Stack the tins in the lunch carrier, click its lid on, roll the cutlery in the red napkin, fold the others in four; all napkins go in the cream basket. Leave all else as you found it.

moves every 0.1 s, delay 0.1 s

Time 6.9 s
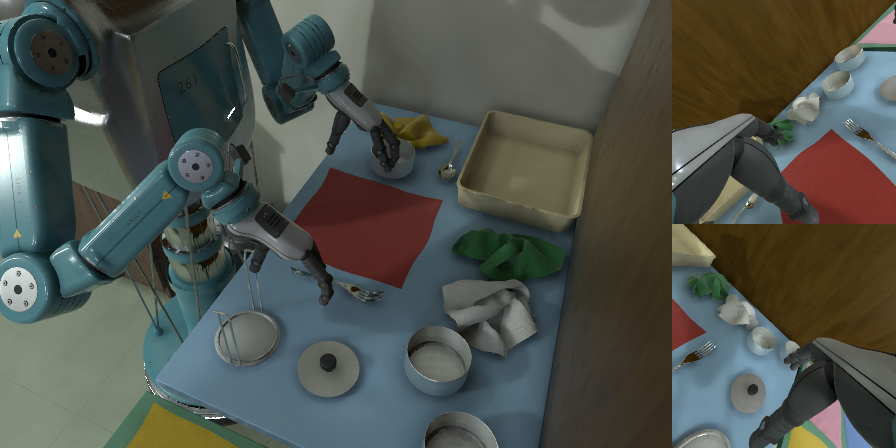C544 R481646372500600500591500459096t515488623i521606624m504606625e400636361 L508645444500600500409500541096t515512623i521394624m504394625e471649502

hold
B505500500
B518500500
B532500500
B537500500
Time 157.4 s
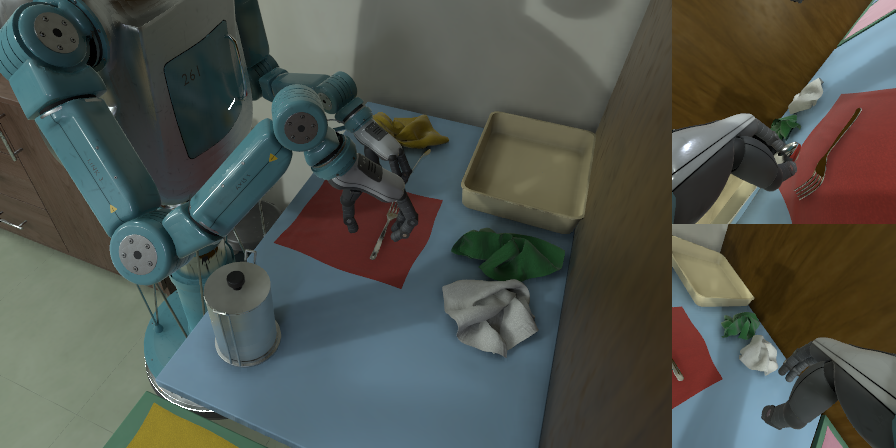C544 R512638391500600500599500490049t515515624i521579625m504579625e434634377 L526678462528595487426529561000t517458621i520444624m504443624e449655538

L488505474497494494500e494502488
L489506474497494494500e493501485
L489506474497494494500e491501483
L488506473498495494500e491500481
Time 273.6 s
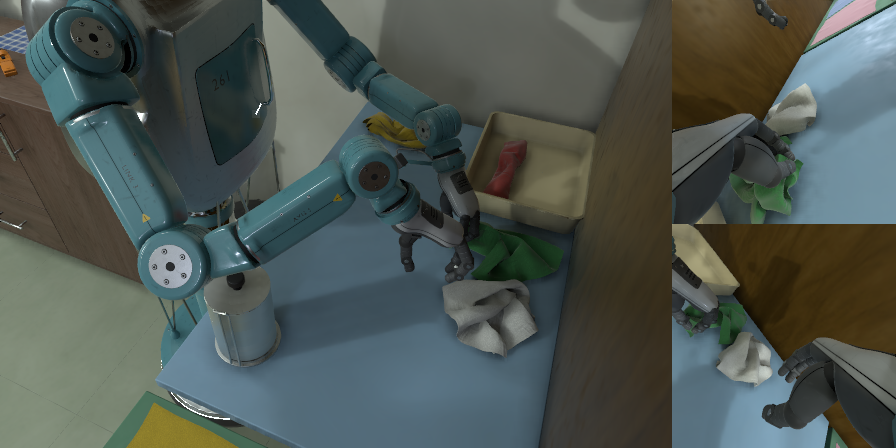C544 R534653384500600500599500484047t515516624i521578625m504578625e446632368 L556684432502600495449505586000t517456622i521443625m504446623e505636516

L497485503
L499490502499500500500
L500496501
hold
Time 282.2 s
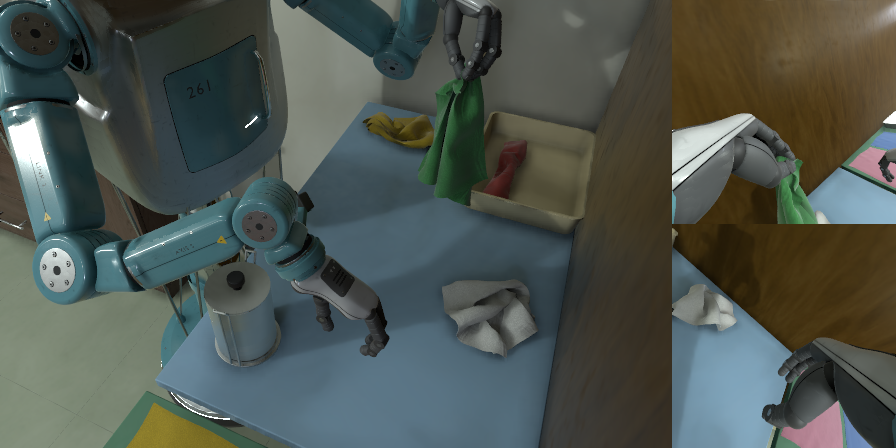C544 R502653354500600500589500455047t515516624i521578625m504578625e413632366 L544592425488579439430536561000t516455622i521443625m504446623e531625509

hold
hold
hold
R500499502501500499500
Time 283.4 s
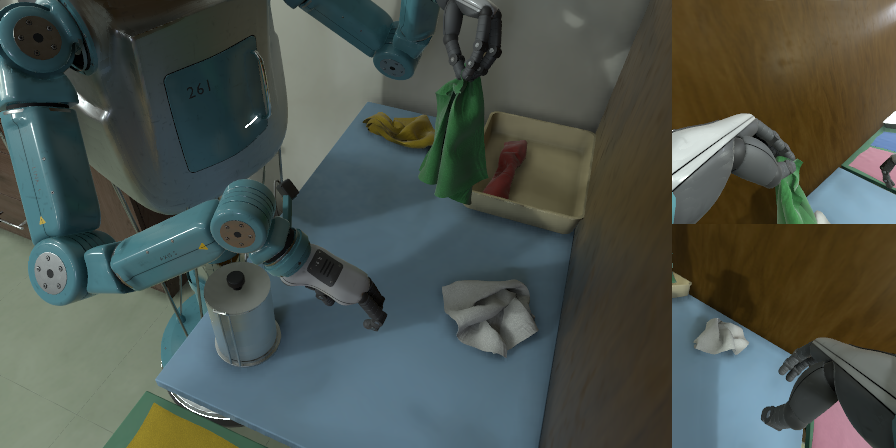C544 R503651364517596521589495454052t515513624i521580625m504580625e407637370 L544592425488579439430536561000t516455622i521443625m504446623e531625509

R501497520513500490500t500498500i500502500m500502500
R501497520513500490500
R501498519513500490500
R502499519513501490500
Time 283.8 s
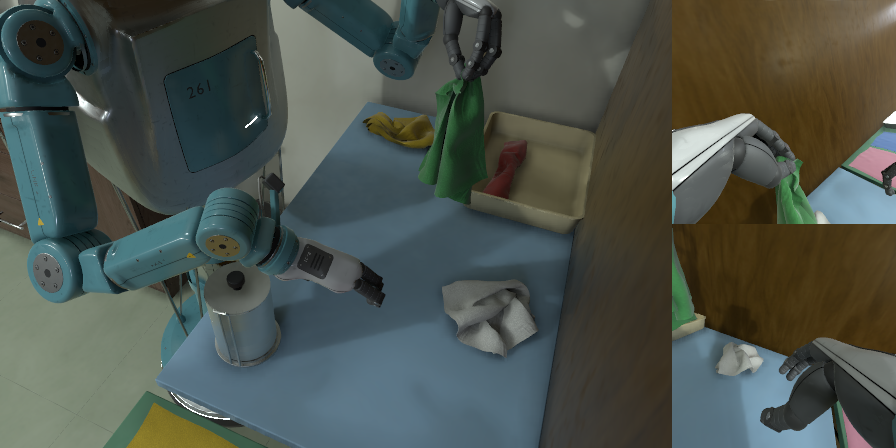C544 R504649373530587539588491453056t515512624i521582625m504582625e403642375 L544592425488579439430536561000t516455622i521443625m504446623e531625509

R502500520513502491500
R503501520513502491500
R504502520513502491500
R505502520514502491500
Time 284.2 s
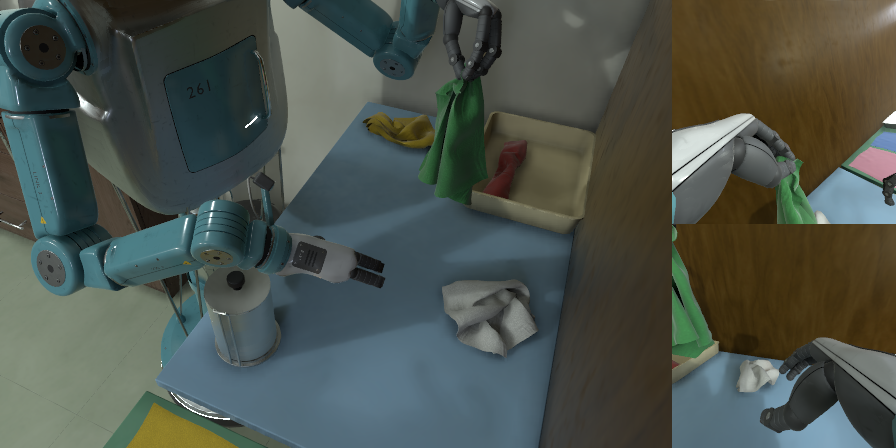C544 R505648383544571555585488448056t515511624i521582625m504583625e398648385 L544592425488579439430536561000t516455622i521443625m504446623e531625509

R505502520514503492500
R505502520514503492500
R504502520513503492500
R504503517512503492500
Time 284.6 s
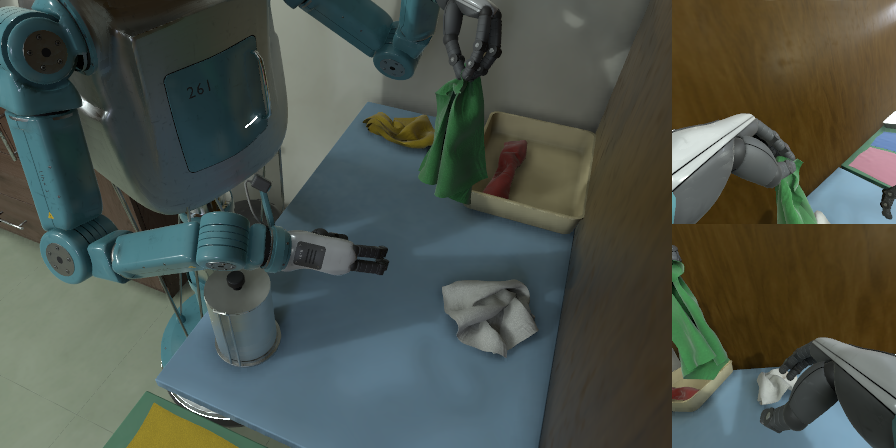C544 R508648392554552566581489442056t515511624i521582625m504583625e396652395 L544592425488579439430536561000t516455622i521443625m504446623e531625509

R503502515510502493500e494504513
R503501511507501495500e494501503
R502501507505501498500e495499498
R501501504503500499500e497499498
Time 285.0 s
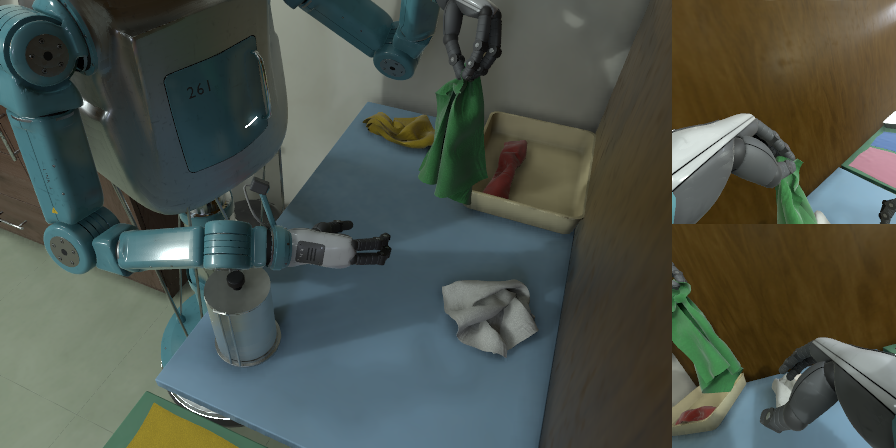C544 R509649398560539570578490439056t515511624i521582625m504583625e394653399 L544592425488579439430536561000t516455622i521443625m504446623e531625509

hold
hold
hold
hold
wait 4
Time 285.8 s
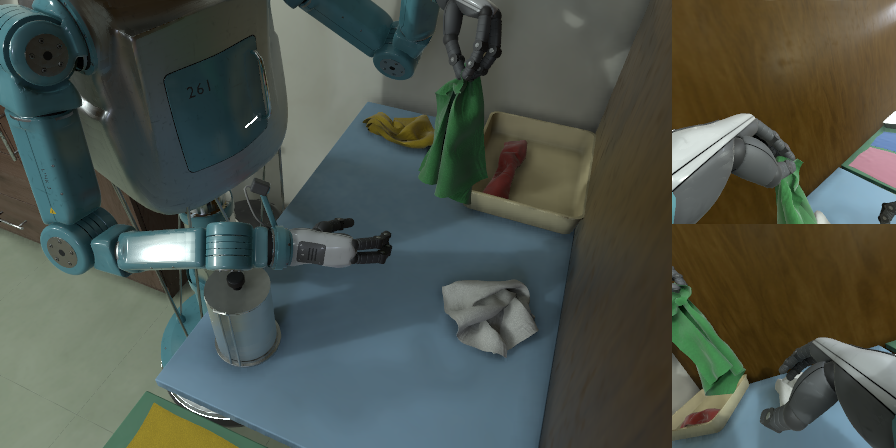C544 R509649399560536571578491439056t515511624i521582625m504583625e394653398 L544592425488579439430536561000t516455622i521443625m504446623e531625509

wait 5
R500497500 L500498500
R500491500e498491495 L499491500e501489505
R500483500e496480492 L499483500e501478509
R499476500e496474492 L499476501e501471509
R499473500e498475493 L499473501e502470506
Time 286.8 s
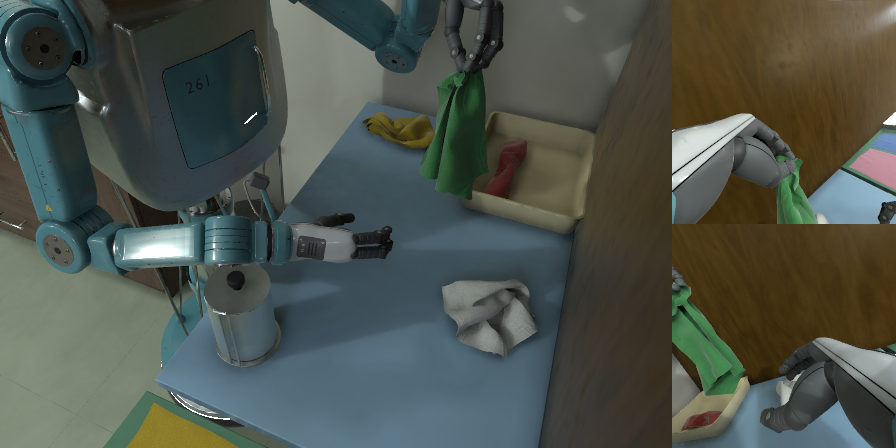C544 R509643399560536571578490439056t515511624i521582625m504583625e393646396 L544587425488579439430537561000t516455622i521443625m504446623e531617511

R500475500e498476494 L501475500e501472504
R501478500e498477496 L501478499e500475504
R500480500e498477497 L500480500e499477505
R500481500e498477496 L500480500e499477505
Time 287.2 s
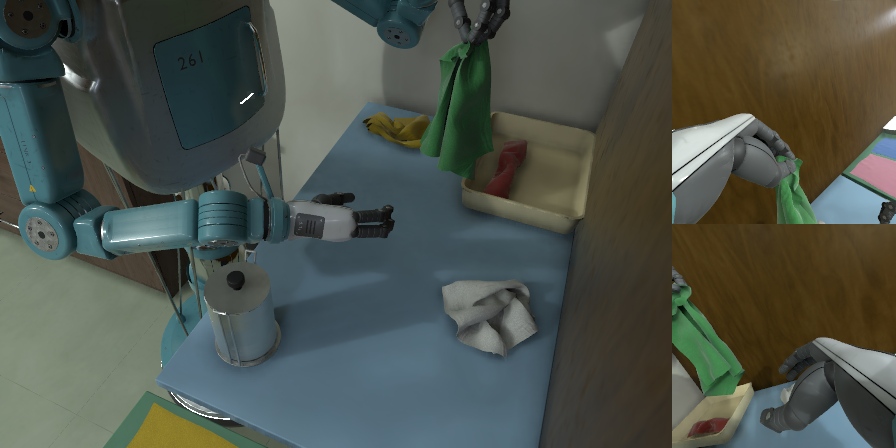C544 R509634399560536571578490439056t515511624i521582625m504583625e393638394 L544577425488579440430536561000t516455622i521443625m504446623e532608512

R500482500e498477496 L500482500e499477506
R500487500e497477496 L501487499e497480508
Re497486496 Le497489506
hold
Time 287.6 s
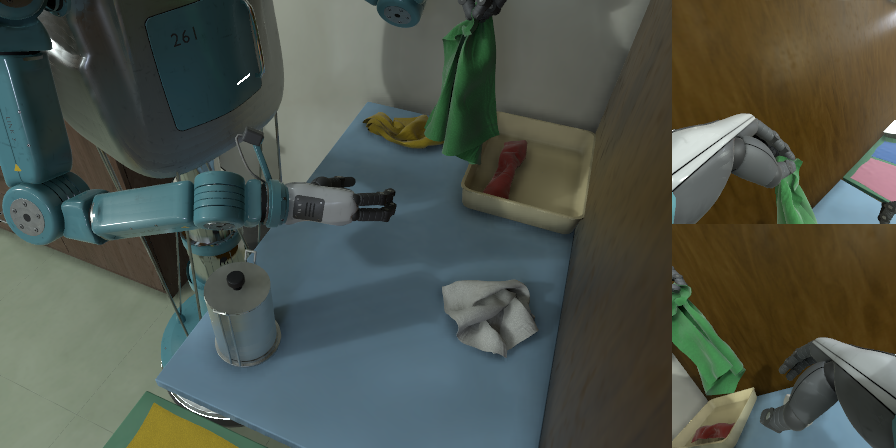C544 R509626399560536571578490439056t515511624i521582625m504583625e391627392 L544569424488579439430536561000t516455622i521443625m504446623e531597516

hold
hold
hold
R500499500
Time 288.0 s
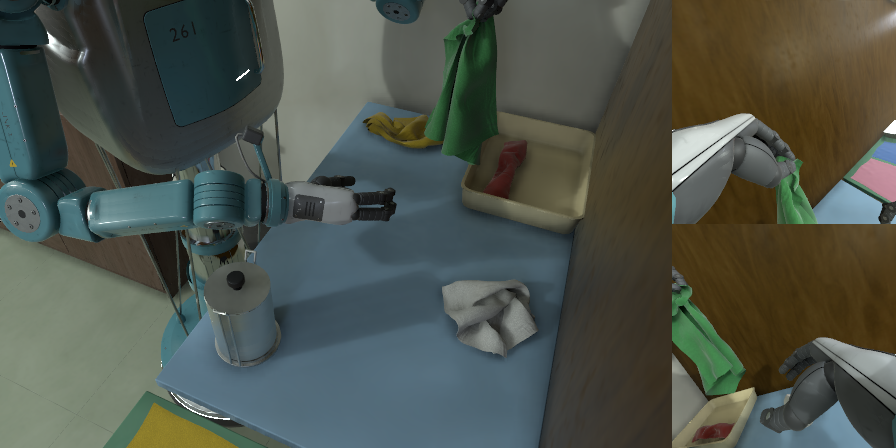C544 R509626399560536571578491439056t515511624i521582625m504583625e391627392 L544570424488579439430536561000t516455622i521443625m504446623e531597516

hold
hold
hold
hold
hold
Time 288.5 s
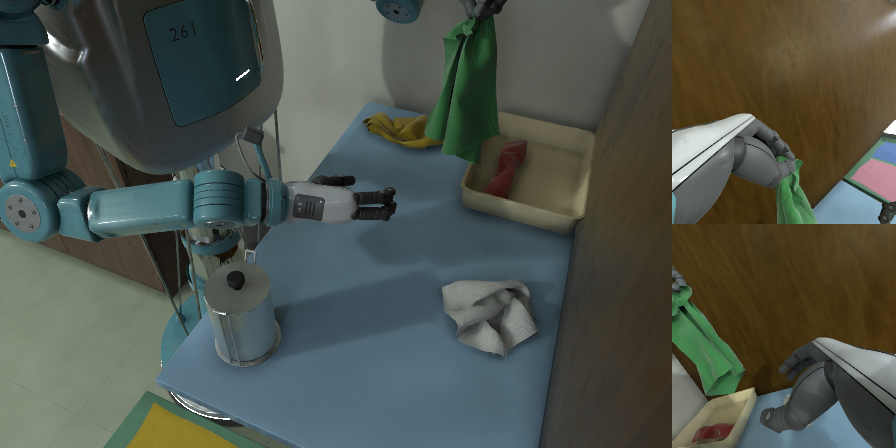C544 R509626399560536571578491439056t515511624i521582625m504583625e391627391 L544570424488579439430536561000t516455622i521443625m504446623e531597516

hold
R503501501 L499500500
R506502502501498500500t500499500i500501500m500501500 L498500499500501500500
R512504503503496499500 L496500498500502500500
R517506504504494499500i500502500 L495500496500503500500
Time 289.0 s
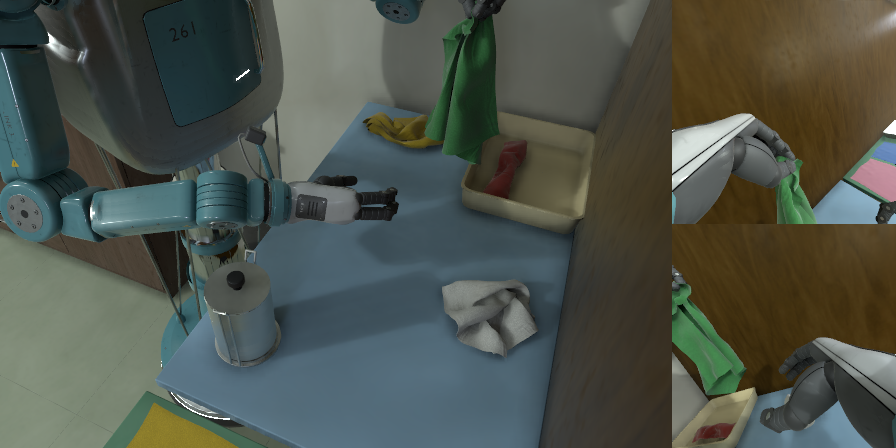C544 R511627400559536572579491439057t515511624i521582625m504583625e393627391 L543570424488579439430536561000t516455622i521443625m504446623e531597515

R522508506505493499500t500499500i500501500 L493500495500503500500
R525509507505492499500t500499500i500501500m500501500 L492500495500504500500
R526510507505491499500 L492499495500504500500
R526510506505491499500t500498500i500501500m500502500 L492499495500504500500
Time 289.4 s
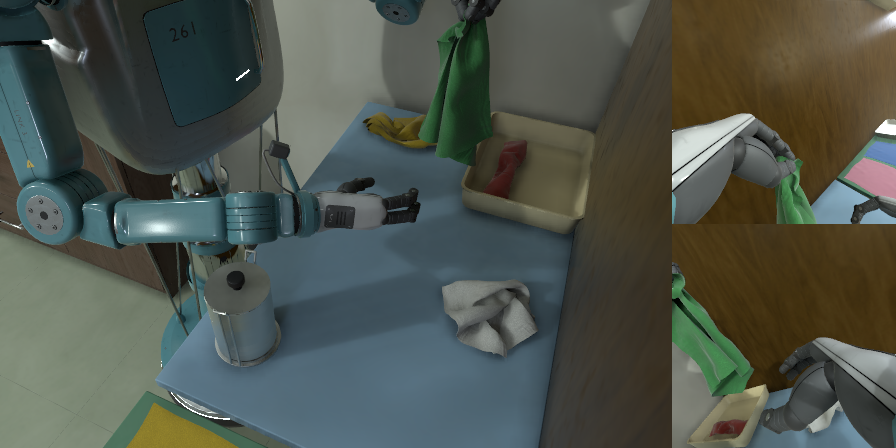C544 R521630403551529581586494449059t515510624i521584625m504584625e406624388 L540570422484579440434536565000t516455622i521443625m504446623e531597514

R526509506506492499500 L492500495500504500500
R526509507505492500500i500501500 L492500495500504500500
R524508507504493500500i500501500 L493500496500503500500
R520507506504494499500 L494500496499503500500
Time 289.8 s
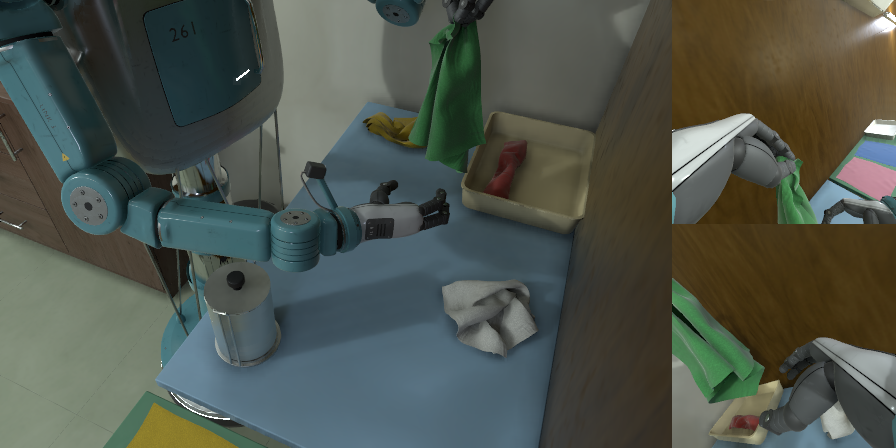C544 R531634406540521589592496460062t515509624i521585625m504585625e423619391 L536570420481579441437536569000t516455622i521443625m504446623e531597512

R514506504503496499500 L495500497
R508504502502497500500 L496500498500501500500
R504502501
hold
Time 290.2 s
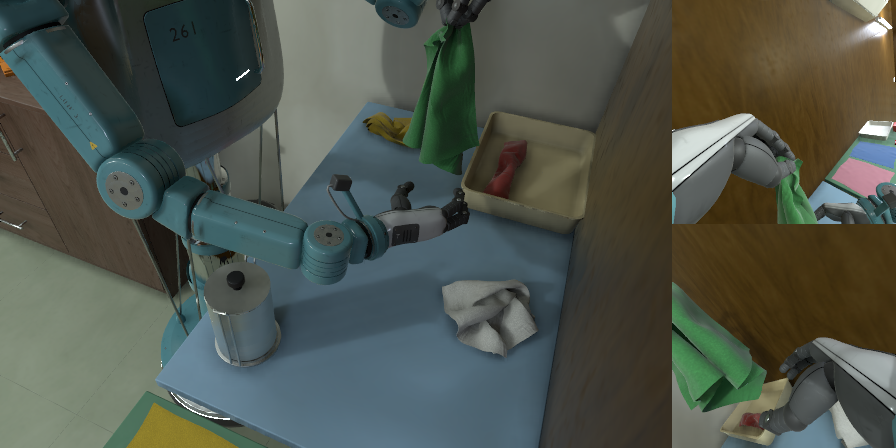C544 R536635408535517592594497465062t515508624i521585625m504585625e430616393 L535570419480578441439537570000t516455622i521443625m504446623e530598511

hold
hold
hold
hold
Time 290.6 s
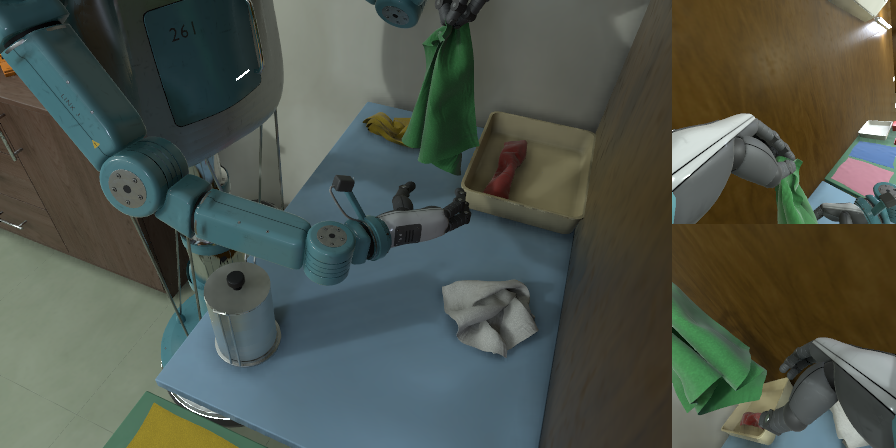C544 R537635408534517592594497466062t515508624i521585625m504585625e431616393 L535570419480579441439537570000t516455622i521443625m504446623e530598511

hold
hold
hold
hold
hold
